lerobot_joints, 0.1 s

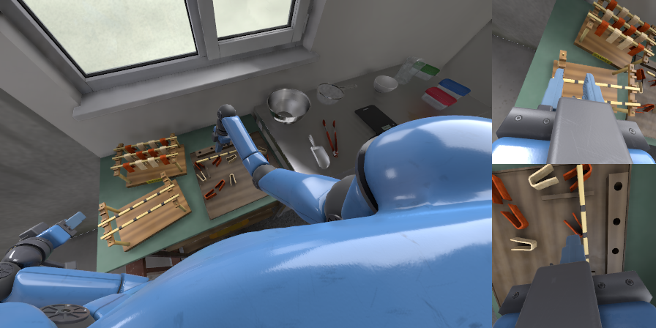R joints -6 31 74 20 -104 -85, 605 -84 127, -4 32 -95, 99 11 0, 0. L joints 54 2 140 37 -106 -21, 401 438 290, 72 0 -70, 14 -98 14, 34. Torso joints 718. Base. Camera 92 -26 827, 47 -19 -86, -38 -92 0
{"right_j1.pos": -6.4, "right_j2.pos": 31.5, "right_j3.pos": 73.6, "right_j4.pos": 19.6, "right_j5.pos": -104.4, "right_j6.pos": -84.9, "right_grip.pos": 0, "left_j1.pos": 54.1, "left_j2.pos": 1.7, "left_j3.pos": 139.8, "left_j4.pos": 37.2, "left_j5.pos": -106.4, "left_j6.pos": -20.6, "left_grip.pos": 36, "t1.pos": 717.7, "forward.pos": 0.0, "left.pos": 0.0, "turn_left.pos": 0.0}

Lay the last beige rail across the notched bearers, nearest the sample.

{"right_j1.pos": -3.5, "right_j2.pos": 31.8, "right_j3.pos": 69.7, "right_j4.pos": 21.4, "right_j5.pos": -101.4, "right_j6.pos": -87.6, "right_grip.pos": 23, "left_j1.pos": 53.9, "left_j2.pos": 1.6, "left_j3.pos": 140.0, "left_j4.pos": 37.0, "left_j5.pos": -106.4, "left_j6.pos": -20.5, "left_grip.pos": 36, "t1.pos": 717.7, "forward.pos": -0.1, "left.pos": -0.1, "turn_left.pos": 0.0}
